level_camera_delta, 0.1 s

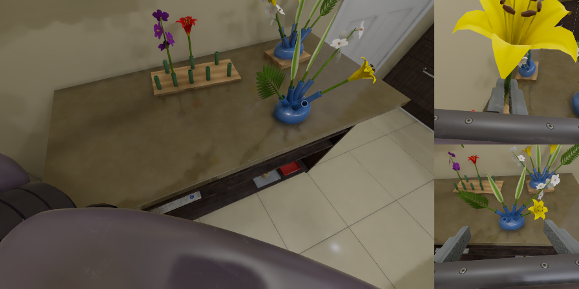R 387 115 210, -41 50 76, 88 0 47, 110. L -22 93 547, 62 34 71, 64 31 -70, 7. Base. Camera 476, 0 83 55, 100 0 0

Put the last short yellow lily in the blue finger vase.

R500500500 L539500466506497498501 B500500500
